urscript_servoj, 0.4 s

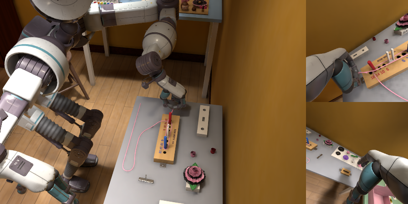R joints 9 71 85 106 83 -111 1, 398 -725 317, 0 0 -100, 99 -11 0, 119, tips 21 -14 152, 30 130 154, 6 130 155. L joints 130 22 -93 119 56 -92 98, 652 -100 59, -1 0 -100, -100 -2 1, 0, tips 24 -49 133, 28 -63 135, 9 -56 79. Torso joints 274. Camera 725 -1035 988, -13 71 -69, 98 17 0
servoj([0.1565, 1.2344, 1.4833, 1.8564, 1.4493, -1.9336, 0.0097]) # right
rq_move(0) # right
set_thumb([0.021, -0.014, 0.152]) # right
set_index([0.030, 0.130, 0.154]) # right
set_middle([0.006, 0.130, 0.155]) # right
servoj([2.2698, 0.3896, -1.6305, 2.0850, 0.9726, -1.6093, 1.7171]) # left
rq_move(255) # left
set_thumb([0.024, -0.049, 0.133]) # left
set_index([0.028, -0.063, 0.135]) # left
set_middle([0.009, -0.056, 0.079]) # left
set_torso([0.274])

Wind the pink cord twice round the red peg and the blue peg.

servoj([0.1553, 1.2319, 1.4812, 1.8564, 1.4484, -1.9316, 0.0079]) # right
servoj([2.2595, 0.2848, -1.6308, 1.8511, 0.9630, -1.5364, 1.6139]) # left
set_thumb([0.027, -0.065, 0.123]) # left
set_index([0.032, -0.048, 0.124]) # left
set_middle([0.009, -0.055, 0.079]) # left
set_torso([0.275])
